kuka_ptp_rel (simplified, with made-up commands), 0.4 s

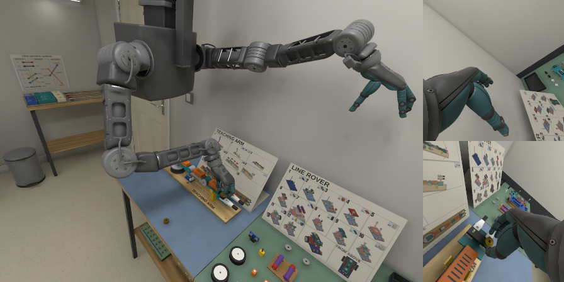R joints 16 26 -67 107 -10 -80 76, 392 -46 981, -1 -1 -100, 99 -11 -1, 31, tips 15 24 125, 24 70 125, 6 70 125, -10 40 66. L joints 95 -7 -63 27 34 -73 28, 789 54 1451, 14 25 -96, -99 2 -14, 96, tips 15 12 123, 21 -106 124, 4 -106 125, -13 -107 122. Torso joints 624. Base. Camera 633 -673 1591, -41 78 -47, 85 51 10

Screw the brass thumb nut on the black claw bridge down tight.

R: PTP_REL {A1 8.50, A2 9.71, A3 -6.90, A4 0.13, A5 16.53, A6 23.75, A7 -24.37}
R: GRIP(31.3)
L: PTP_REL {A1 -0.13, A2 0.13, A3 -0.04, A4 0.30, A5 -0.04, A6 -0.08, A7 0.13}
